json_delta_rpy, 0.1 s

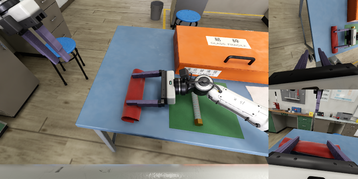R 443 7 37, 14 96 -26, 99 -14 -1, 127. L 483 258 162, -5 -34 -94, -14 -93 34, 44. Base. Head 0 55. Camera 142 0 458, 57 0 -82, 0 -100 0

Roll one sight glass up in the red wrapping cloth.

{"right": {"position": {"x": 0.2, "y": -1.0, "z": 0.0}}}
